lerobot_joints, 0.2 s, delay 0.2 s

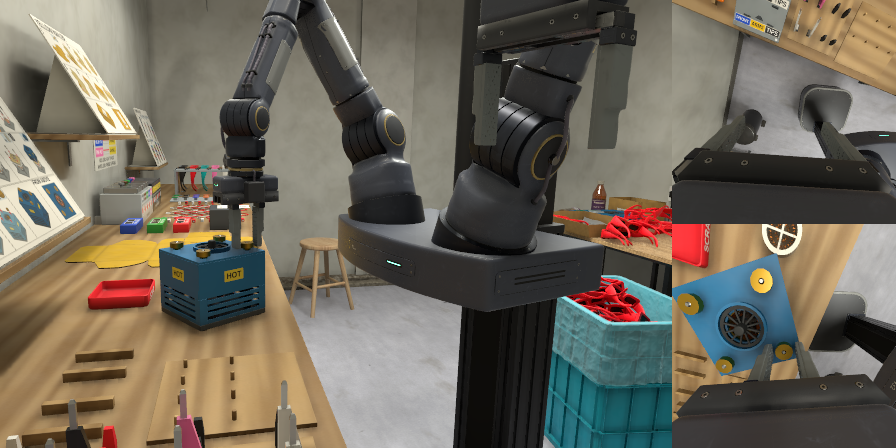R joints -19 31 -8 122 -28 34 119, 370 -143 142, 0 0 -100, -99 -13 0, 31. L joints 4 -6 -25 102 -21 75 -24, 299 439 343, 0 0 -100, 0 -100 0, 110. Torso joints 582. Base. Camera 654 744 337, -46 -87 -17, -88 47 2
{"right_j1.pos": -19.0, "right_j2.pos": 31.4, "right_j3.pos": -8.3, "right_j4.pos": 122.1, "right_j5.pos": -27.9, "right_j6.pos": 34.1, "right_j7.pos": 118.5, "right_grip.pos": 29, "left_j1.pos": 3.7, "left_j2.pos": -6.2, "left_j3.pos": -24.6, "left_j4.pos": 102.2, "left_j5.pos": -20.9, "left_j6.pos": 74.6, "left_j7.pos": -24.3, "left_grip.pos": 100, "t1.pos": 582.4, "forward.pos": 0.0, "left.pos": 0.0, "turn_left.pos": 0.0}

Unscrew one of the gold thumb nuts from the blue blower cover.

{"right_j1.pos": -18.9, "right_j2.pos": 31.5, "right_j3.pos": -8.3, "right_j4.pos": 122.1, "right_j5.pos": -28.0, "right_j6.pos": 34.1, "right_j7.pos": 118.5, "right_grip.pos": 9, "left_j1.pos": 3.7, "left_j2.pos": -6.2, "left_j3.pos": -24.6, "left_j4.pos": 102.2, "left_j5.pos": -20.9, "left_j6.pos": 74.6, "left_j7.pos": -24.3, "left_grip.pos": 100, "t1.pos": 582.4, "forward.pos": 0.0, "left.pos": 0.0, "turn_left.pos": 0.0}
